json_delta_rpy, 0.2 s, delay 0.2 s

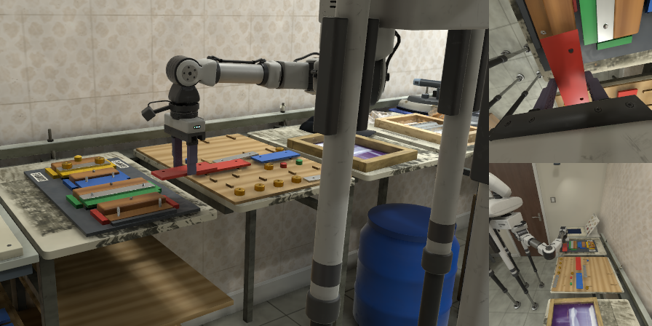R 611 150 93, 1 -1 -100, 100 2 1, 54. Base. Camera -467 753 478, 78 -56 -29, -58 -82 3

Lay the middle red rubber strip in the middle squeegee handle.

{"arm": {"position": {"x": -15.7, "y": 41.4, "z": -2.8}, "rotation": {"roll": 0.2, "pitch": -0.2, "yaw": -0.1}, "grip": 0.40}}
